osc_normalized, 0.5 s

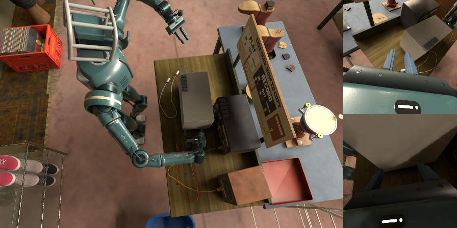R 520 -274 56, -5 81 -59, 100 6 0, 90. L 463 230 269, 60 -55 -58, -68 -74 0, 26. Base. Camera 385 -591 1215, 0 35 -94, 100 1 0

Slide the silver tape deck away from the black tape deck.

[-0.013, 0.090, -0.001, 0.000, -0.001, -0.007, -0.63, 0.000, 0.000, 0.000, 0.000, 0.000, 0.000, 0.52, 0.000, 0.000, 0.000]
